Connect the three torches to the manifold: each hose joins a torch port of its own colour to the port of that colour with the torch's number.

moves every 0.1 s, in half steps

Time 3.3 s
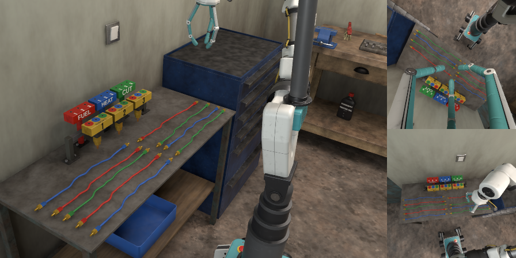C532 R518619591500600500458500409040t500473700i523513700m477513700e601567619

R500440498e501450504
R499442496e501450506
R499442496e499450506
R500440498e499450506
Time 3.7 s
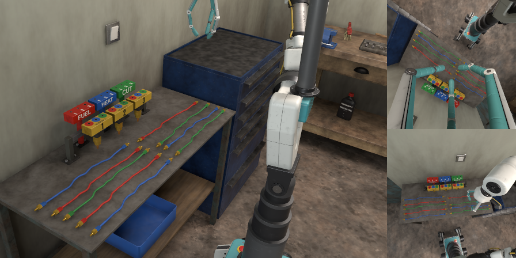C532 R518610591500600500458500409040t500473700i523513700m477513700e600558619

R500438498e499450506
R500440498e501450506
R499442496e499450506
R499442496e499450506
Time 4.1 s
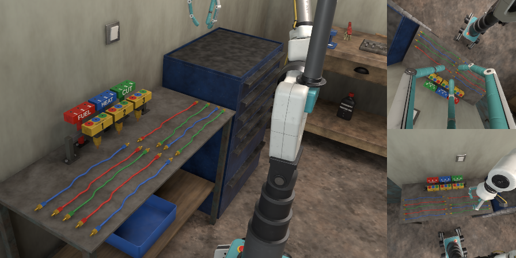C532 R518600591500600500458500409040t500473700i523513700m477513700e600550619

R499442496500500500500e499450506
R500442498e501450506
R500444498e501450506
R500442498e501450504
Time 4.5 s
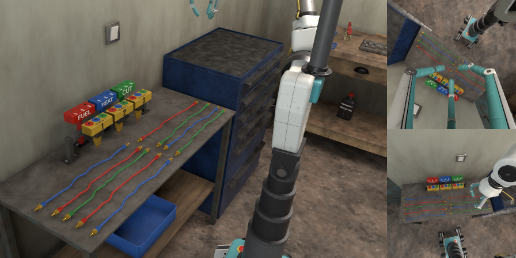C532 R517592592500600500458500409040t500473700i523513700m477513700e600541619

R501446496e499452506
R501444496e499450506
R501442496e499448506
R500442498e499446506
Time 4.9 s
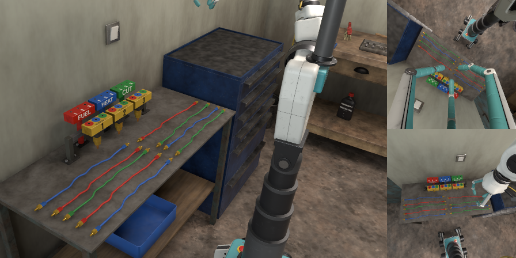C532 R517583592500600500458500409040t500473700i523513700m477513700e599533619

R500448498e500448508
R500458498e500454510
R501470496e502468508
R501482496e501482506
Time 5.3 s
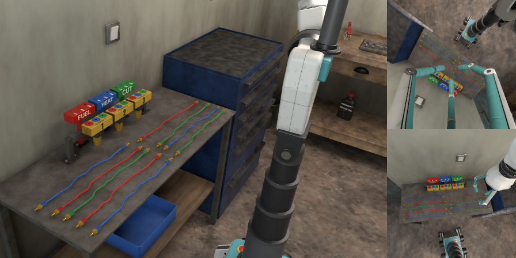C532 R517576592500600500458500409040t500473700i523513700m477513700e599525620

hold
hold
hold
hold
hold
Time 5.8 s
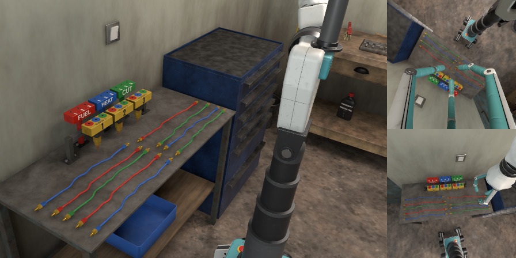C532 R517575592500600500458500409040t500473700i523513700m477513700e599524620

R501496496500500500500 B501503499
B505510498
B512522496
B518533493
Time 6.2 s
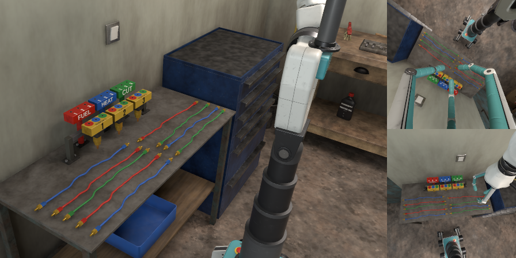C532 R514575590499600500457499410040t500473700i523513700m477513700e595523617

B523543491
B527551489
B530556488
B531557488
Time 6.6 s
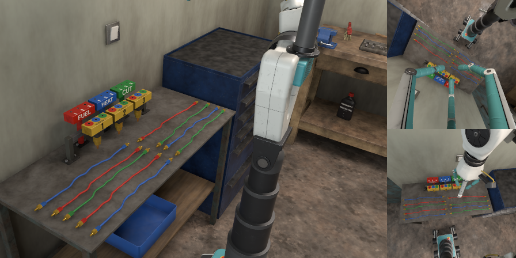C532 R494575575500600500454500411040t500473700i523513700m477513700e579523601

B531556488
B529553489
B527549490
B523542491
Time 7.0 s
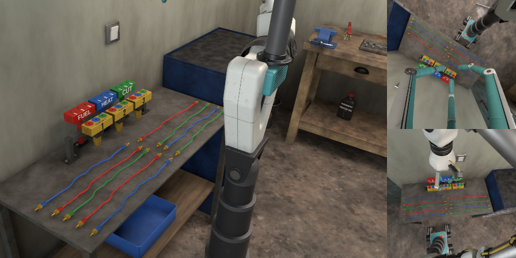C532 R476575563500600500452500412040t500473700i523513700m477513700e562524588

B518533492
B512523495
B506511498
hold
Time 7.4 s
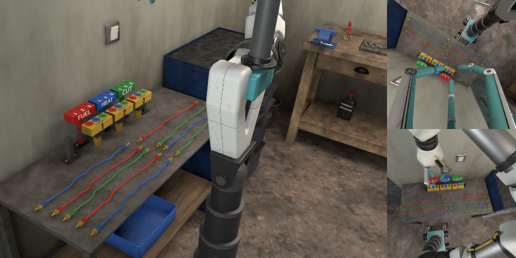C532 R469575559500600501450501413040t500473700i523513700m477513700e555524582

hold
hold
R502498500
hold
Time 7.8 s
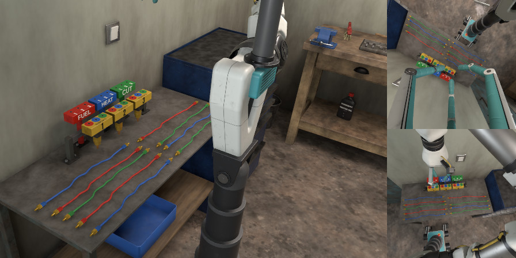C532 R471575562500600500450500413040t500473700i523513700m477513700e555524582

hold
hold
hold
hold
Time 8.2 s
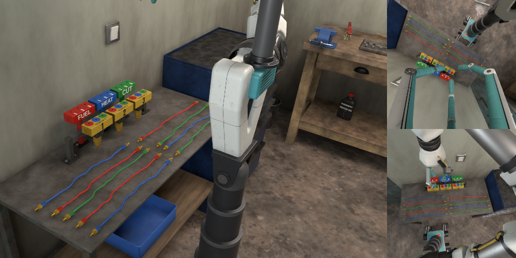C532 R470575560500600500451500413040t500473700i523513700m477513700e554524581

hold
R501498498
hold
R501498496498500500500
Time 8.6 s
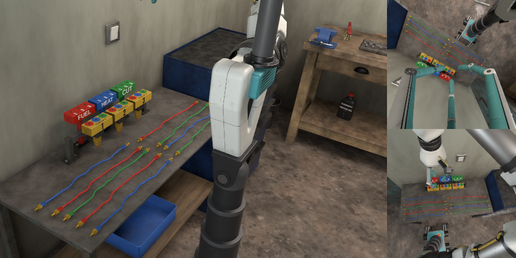C532 R470575560500600500451500413040t500473700i523513700m477513700e554524581

R503498495495500503500e514504507
R505498495491498506500e525506509
R507496494486498509500e535506510
R508494492480498513500e544510514
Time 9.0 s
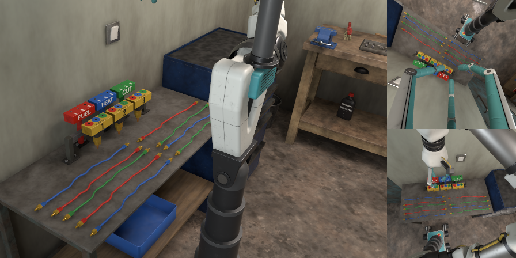C532 R470575560497600495451494413040t500473700i523513700m477513700e557524582

R508492492475498516500e554512518
R508490490470498521500e562516520
R506486490465498527500e571522522
R506482490462500529500e579528523
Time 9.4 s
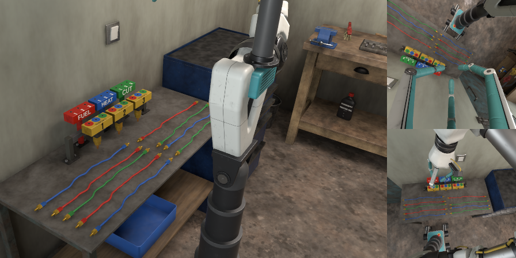C532 R471574558486597478454474415040t500473700i523513700m477513700e566526584

R503476493457502535500e584534526
R501466494452504540500e590540526
R496456501447506545500e595550529
R494446508444510550500e599560530
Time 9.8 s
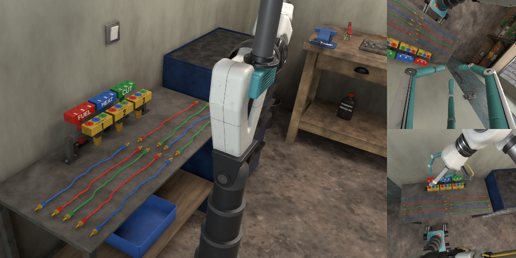C532 R469569556468585458460448425040t500473700i523513700m477513700e579531588

R490438521441514555500e600570532
R489432533437520558500e600580534
R488428552434526559500e598592535
R488430573429532558500e593604536
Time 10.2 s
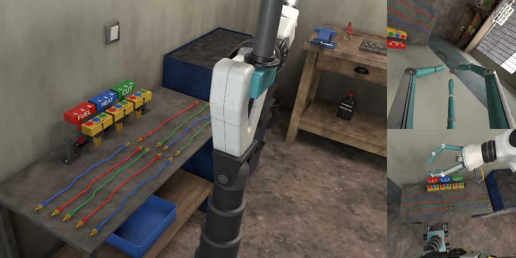C532 R466555561439548437477413455040t500473700i523513700m477513700e594541592

R485438594427538556500e583616538
R484454615424542551500e573626540
R479482630422546543500e561634541
R474516635419548533500e546642541
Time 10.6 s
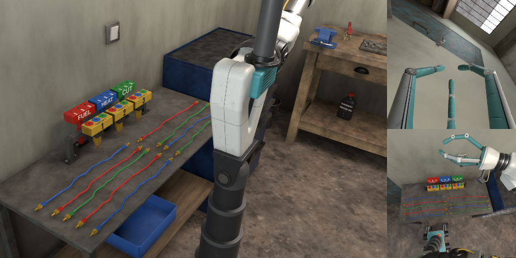C532 R461545580418503443498400498040t500473700i523513700m477513700e606559598

R466552629419546521500e532646540
R457582605420538508500e515644540
R448598570426528499500
R442598526437516494500
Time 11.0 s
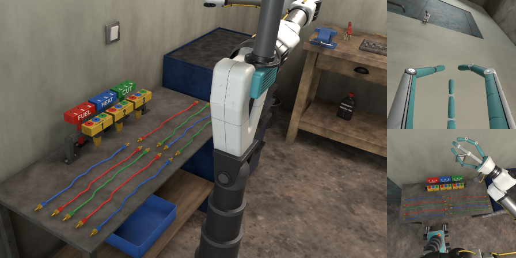C532 R455555599409478465507409540040t500473700i523513700m477513700e610582605

R443582483447506492500
R444562445457496494500
R447542416468488493500
R450528391474480494500
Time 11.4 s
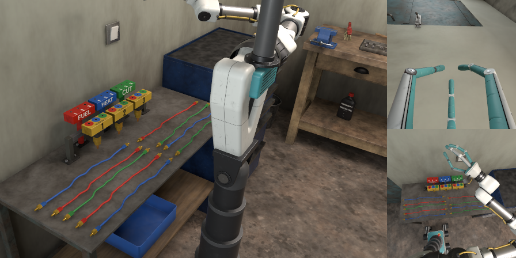C532 R446565591409473469503420560040t500473700i523513700m477513700e603598610

R451524370481476490500
R453532351488472484500e430544527
R453560334498470474500
R456604328511470458500e434476524
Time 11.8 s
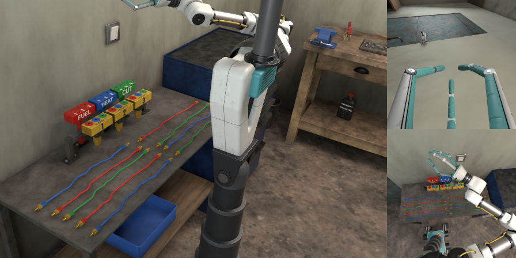C532 R438572570412479457487425564040t500473700i523513700m477513700e591609614

R461650343526472443500e439470520
R475682376537478432500e448470516
R496698413544482426500e453480511
R516696455546488426500e465492508
